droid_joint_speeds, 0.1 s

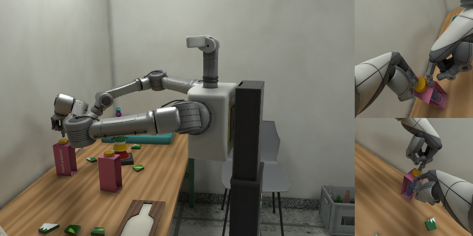R joints 86 49 -89 78 -80 38 -154, 708 -50 949, -15 25 -96, 92 40 -4, 0, tips 27 85 102, 31 119 131, 5 44 70, -11 40 64. L joints 76 35 -64 83 61 -55 32, 797 6 989, 8 -9 -99, -81 57 -12, 0, tips 23 -48 86, 19 -50 134, 7 -47 80, -11 -43 72. Torso joints 683. Base. Camera -230 1355 1494, 29 -92 -26, -95 -30 -1

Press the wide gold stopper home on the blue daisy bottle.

[0.00, 0.00, 0.00, 0.00, 0.00, 0.00, 0.00, 1.00, 0.000, 0.000, 0.000, 0.000, 0.000, 0.000, 0.000, 0.000, 0.000, 0.000, 0.000, 0.000, -0.40, 0.13, 0.16, 0.28, -0.53, 0.51, 0.25, 1.00, 0.000, 0.000, 0.000, 0.000, 0.000, 0.000, 0.000, 0.000, 0.000, 0.000, 0.000, 0.000, 0.000, 0.000, 0.000, 0.00]
